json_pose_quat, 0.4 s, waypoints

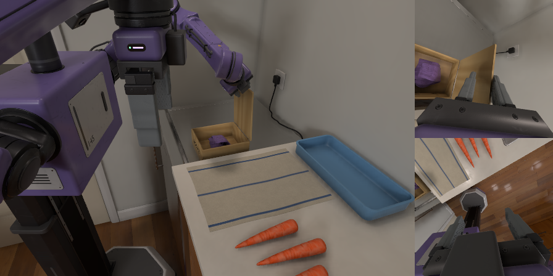R 341 -248 1285, 0 0 -100, 0 -100 0, 94. L 534 274 1112, 31 72 -63, 74 23 63, 36. Base. Camera 414 -557 1455, 0 83 -56, 100 0 0
{"right": {"position": [0.341, -0.248, 1.285], "rotation": [0.000, -1.000, 0.000, -0.001], "gripper": 0.094}, "left": {"position": [0.534, 0.274, 1.112], "rotation": [0.050, -0.448, -0.783, -0.428], "gripper": 0.036}, "base": [0.000, 0.000, 0.000]}

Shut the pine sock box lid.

{"right": {"position": [0.345, -0.247, 1.284], "rotation": [0.000, -1.000, 0.000, 0.000]}, "left": {"position": [0.456, 0.249, 1.087], "rotation": [0.060, -0.454, -0.782, -0.423], "gripper": 0.029}}
